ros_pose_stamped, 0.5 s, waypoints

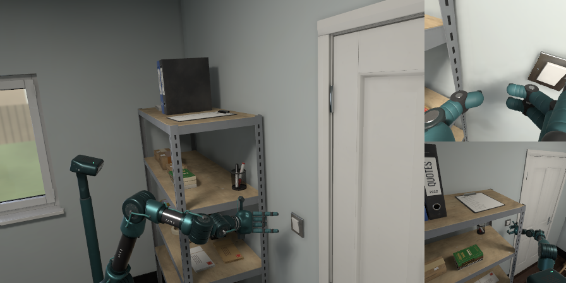R 662 -207 1259, 91 33 -25, 38 -91 17, 30, tips 0 -25 128, 35 101 130, 12 23 131, -12 23 131, -35 103 129. Camera 67 -1363 1884, 32 93 -20, 94 -34 -7
pose: {position: {x: 0.6617, y: -0.2069, z: 1.2586}, orientation: {x: -0.764, y: -0.206, z: -0.609, w: 0.053}}
gripper: {position: 0.0299}
thumb: {thumb_x: 0.0000, thumb_y: -0.0253, thumb_z: 0.1285}
index: {index_x: 0.0345, index_y: 0.1014, index_z: 0.1303}
middle: {middle_x: 0.0115, middle_y: 0.0229, middle_z: 0.1312}
ring: {ring_x: -0.0115, ring_y: 0.0226, ring_z: 0.1309}
little: {little_x: -0.0345, little_y: 0.1027, little_z: 0.1290}

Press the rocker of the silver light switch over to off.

pose: {position: {x: 0.6849, y: -0.2122, z: 1.2226}, orientation: {x: -0.782, y: -0.214, z: -0.581, w: 0.070}}
gripper: {position: 0.0298}
thumb: {thumb_x: 0.0000, thumb_y: -0.0259, thumb_z: 0.1282}
index: {index_x: 0.0345, index_y: 0.1029, index_z: 0.1297}
middle: {middle_x: 0.0115, middle_y: 0.0222, middle_z: 0.1311}
ring: {ring_x: -0.0115, ring_y: 0.0224, ring_z: 0.1309}
little: {little_x: -0.0345, little_y: 0.1022, little_z: 0.1293}
